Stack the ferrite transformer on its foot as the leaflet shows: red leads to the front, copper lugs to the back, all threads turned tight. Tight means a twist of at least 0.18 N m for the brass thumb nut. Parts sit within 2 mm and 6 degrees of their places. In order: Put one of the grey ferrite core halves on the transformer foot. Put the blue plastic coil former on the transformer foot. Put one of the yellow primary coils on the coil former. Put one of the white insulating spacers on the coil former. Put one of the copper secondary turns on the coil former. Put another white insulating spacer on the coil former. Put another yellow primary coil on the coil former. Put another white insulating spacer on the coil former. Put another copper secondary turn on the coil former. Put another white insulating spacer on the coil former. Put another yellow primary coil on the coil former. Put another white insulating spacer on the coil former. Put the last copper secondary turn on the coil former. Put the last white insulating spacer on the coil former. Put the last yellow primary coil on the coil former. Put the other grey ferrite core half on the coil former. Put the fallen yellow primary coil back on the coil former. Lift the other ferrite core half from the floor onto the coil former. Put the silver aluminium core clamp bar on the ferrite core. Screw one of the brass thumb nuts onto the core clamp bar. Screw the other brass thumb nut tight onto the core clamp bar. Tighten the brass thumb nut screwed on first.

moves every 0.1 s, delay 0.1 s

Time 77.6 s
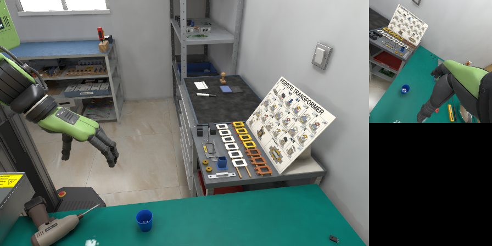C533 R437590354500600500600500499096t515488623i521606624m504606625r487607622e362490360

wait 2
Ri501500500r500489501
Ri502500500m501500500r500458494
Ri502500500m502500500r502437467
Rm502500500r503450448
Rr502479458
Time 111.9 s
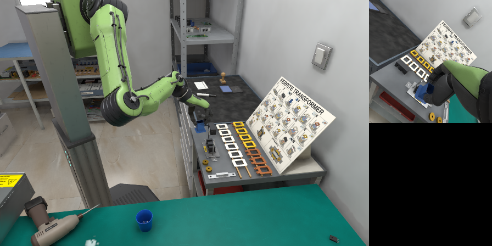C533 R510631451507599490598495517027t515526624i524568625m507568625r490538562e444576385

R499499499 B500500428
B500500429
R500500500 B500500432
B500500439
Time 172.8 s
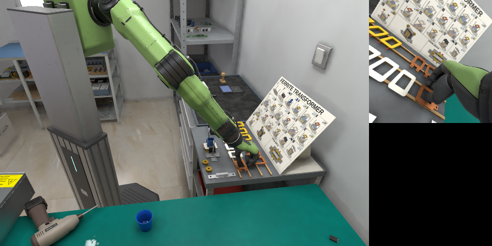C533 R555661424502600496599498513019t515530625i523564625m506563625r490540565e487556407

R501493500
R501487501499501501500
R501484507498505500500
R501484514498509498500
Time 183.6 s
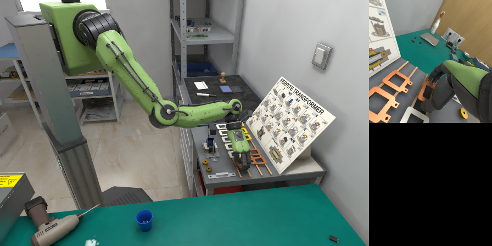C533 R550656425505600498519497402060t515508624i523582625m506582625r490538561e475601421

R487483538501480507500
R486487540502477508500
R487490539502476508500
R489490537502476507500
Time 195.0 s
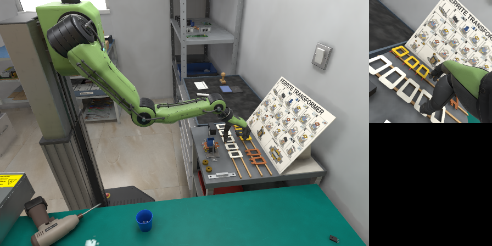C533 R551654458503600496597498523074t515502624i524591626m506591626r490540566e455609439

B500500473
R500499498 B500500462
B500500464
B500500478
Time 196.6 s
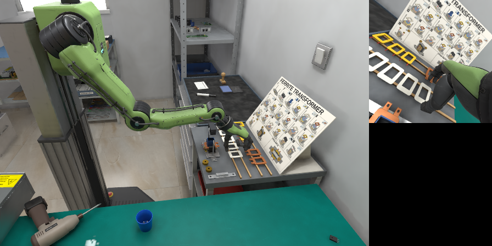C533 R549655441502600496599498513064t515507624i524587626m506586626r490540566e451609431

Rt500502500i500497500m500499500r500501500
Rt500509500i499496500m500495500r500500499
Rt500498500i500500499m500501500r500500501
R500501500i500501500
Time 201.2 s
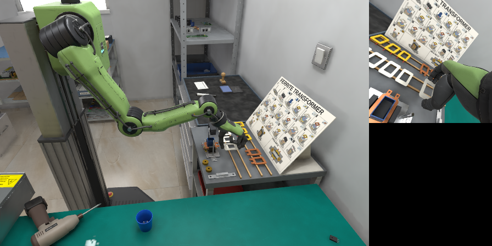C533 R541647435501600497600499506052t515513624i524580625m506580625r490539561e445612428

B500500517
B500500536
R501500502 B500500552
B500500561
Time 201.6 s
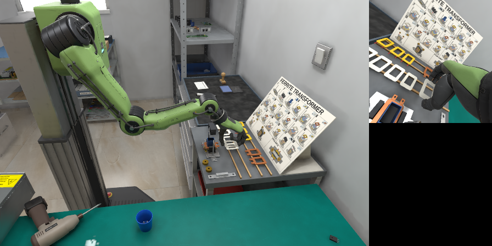C533 R543647446501600497599499513052t515513624i524580625m506580625r490539561e449612434

B500500564
B500500560
B500500550
B500500535
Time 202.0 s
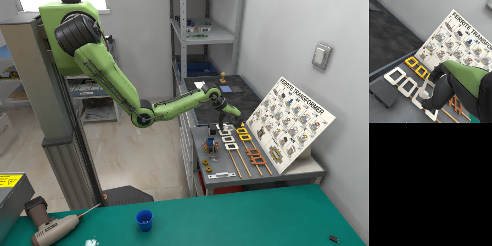C533 R545647476502600497595499531052t515513624i524580625m506580625r490539561e454612446

B500500517
R500500499
R499500498
R499500499
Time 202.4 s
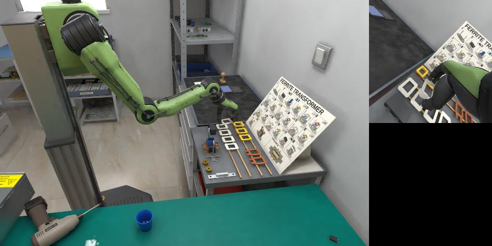C533 R545647483502600497594499535052t515513624i524580625m506580625r490539561e455612448

hold
hold
R499491499500501500500
R497482495500502500500
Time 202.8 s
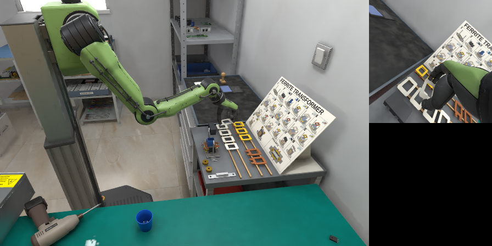C533 R544647483502600497594499535052t515513624i524580625m506580625r490539561e455612448

R491478485500504500500
R482480474499506500500
R475487464499508500500
R471495458498509500500
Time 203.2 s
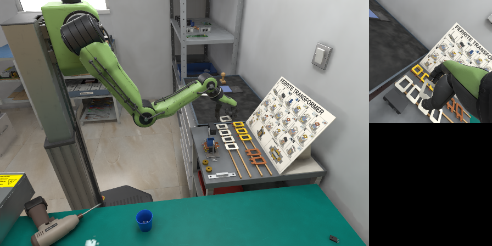C533 R539638474502600497596499528052t515513624i524580625m506580625r490539561e450615440

R470499456497509500500
R471503458497508499500
R476512464497507499500
R482520472498505500500
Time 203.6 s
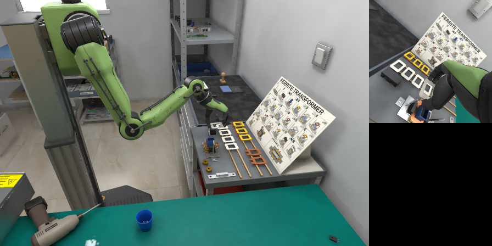C533 R526638456503600493599498516052t515513624i524580625m506580625r490539561e439619424

R490520485
R497516494
R500510499
hold
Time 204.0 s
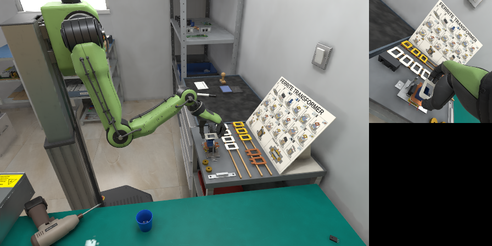C533 R523646450503600491599498512052t515513624i524580625m506580625r490539561e434619420

R500502500
R500501500
hold
hold
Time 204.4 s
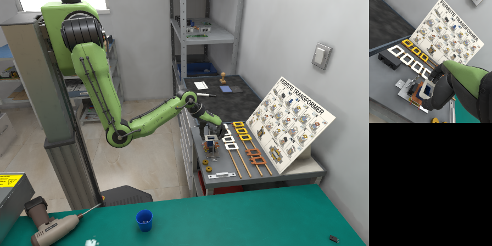C533 R523647450502600491599499513052t515513624i524580625m506580625r490539561e434619420

hold
R499501501503500496500
R499503501504501494500
R498504500503500496500
R500502501501500498500
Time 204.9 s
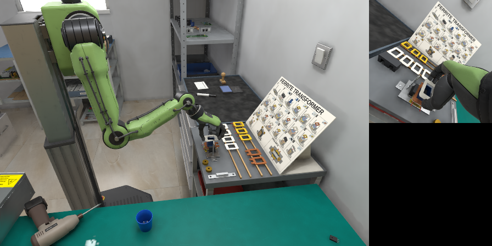C533 R523648451508600495599492512052t515513624i524580625m506580625r490539561e430620418

R500502501
R500502501
R499504500
R500507500500500500500
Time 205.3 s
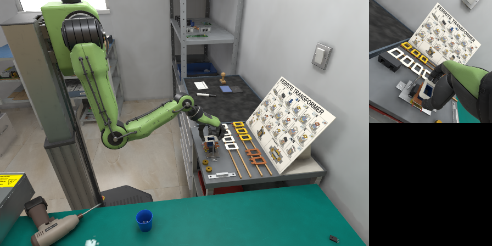C533 R523649451509600496599492512052t515513624i524580625m506580625r490539561e430620418

R500511500
R500513500501500500500
R500513500
R500510500
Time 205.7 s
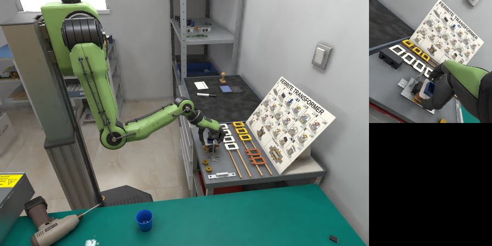C533 R523654451508600497599492512052t515513624i524580625m506580625r490539561e429620418

R500506500
hold
hold
hold
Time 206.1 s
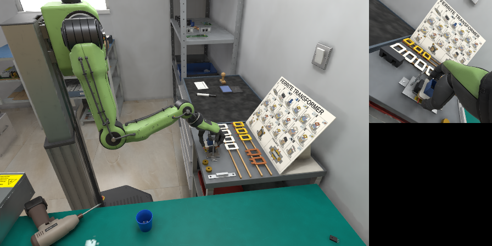C533 R523656451508600497599492512052t515513624i524580625m506580625r490539561e428620419

Rt500504500i500498500m500498500
Rt500501500i500500501m500499500
Rt500498500i500502500m500501500
Rt500497500i500503500m500503500
Rt500496500i500504500m500504500
Rt500496500i500504500m500505500r500500501
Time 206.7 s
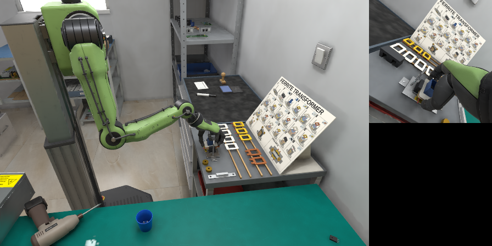C533 R523656451508600497599492512057t515511624i524583626m506582625r490539561e428620419

Rm500504500r500501503
Rr500501504
R500495500
R500487501500501500500r500501502
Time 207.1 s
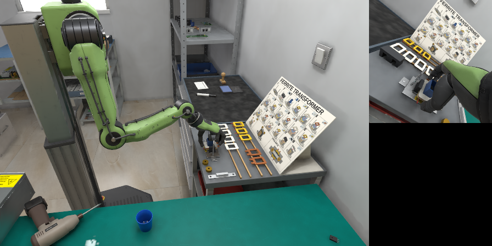C533 R523656451508600497599492512064t515507624i524586626m506587625r490539564e428620418

R504476502
R510467505499501501500
R522472510500501501500
R537489516501501502500
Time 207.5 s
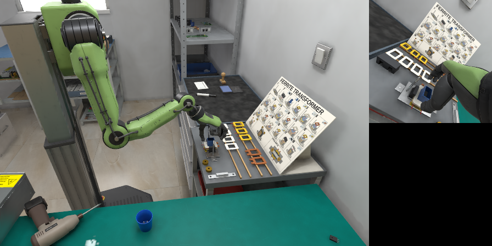C533 R526644452508600496599492511064t515507624i524586626m506587625r490540566e436619422

R545505520502500503500
R548513521502500502500
R548516520502500502500m500499500
R547516520502499501500
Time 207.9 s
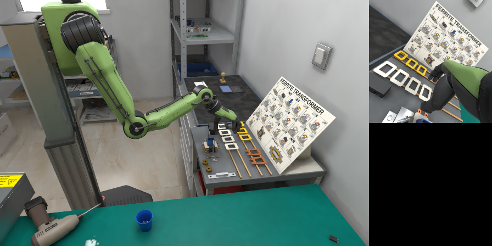C533 R545647461504600499599496510064t515507624i524586626m506587625r490540566e454614434

R543515519502499501500
R538513516501499501500
R529510512501499500500
R518506507
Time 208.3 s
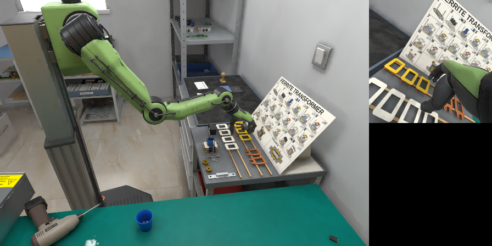C533 R563653469501600501599499511064t515507624i524586626m506586625r490540566e469604443

R509504503
R504502501
R502501500
hold
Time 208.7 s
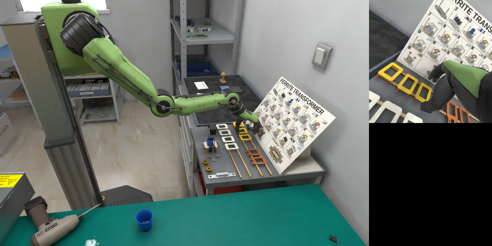C533 R566654470502600502599498512064t515507624i524586626m506586625r490540566e472601444

R500500500
hold
hold
R500506501500499500500
R500512501
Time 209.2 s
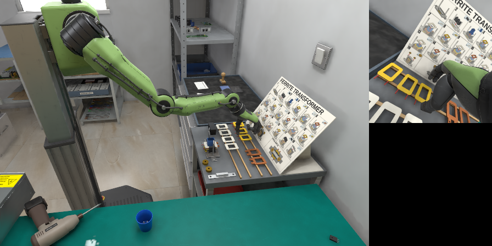C533 R567654470502600502599498512064t515507624i524586626m506586625r490540566e472601444

R500515501
R500514500
R500512500
R500510500
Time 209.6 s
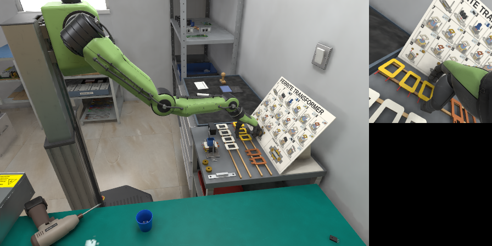C533 R567661470502600501599498513064t515507624i524586626m506586625r490540566e472600445

hold
R500502500
hold
hold
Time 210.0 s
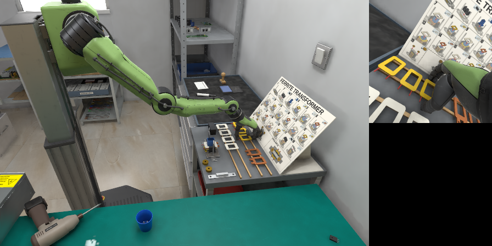C533 R567662470502600502599498513065t515506624i524586626m506586625r490540566e473600445

R499500500t500505500i500497500m500496500
R499498500t500506500i500496500m500495500
Rt500506500i500496500m500495500
R501498500t500505500i500495500m500495500
Rt500505500i500495500m500495500
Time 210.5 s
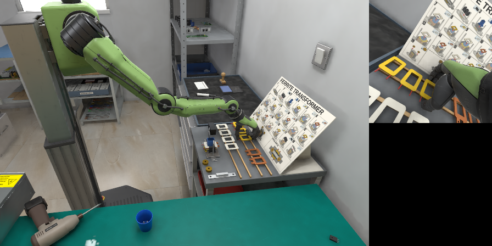C533 R567662471502600502599498513054t515512624i524582626m506581625r490540566e473600445

Ri500495500m500495500
Rt500499500i500495500m500501500
Rt500502500i500499500m500499500
Rt501507499i499498499m500497499r500500499
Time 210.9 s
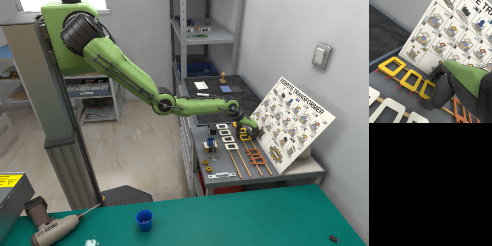C533 R567662470502600502599498513050t515513624i524577626m506579625r490540566e473600445

Rt501513499i499497499m500494499r500500497
Rt501513499i499495499
Ri500494500m500494499r500500497
Rm500493499r500500497
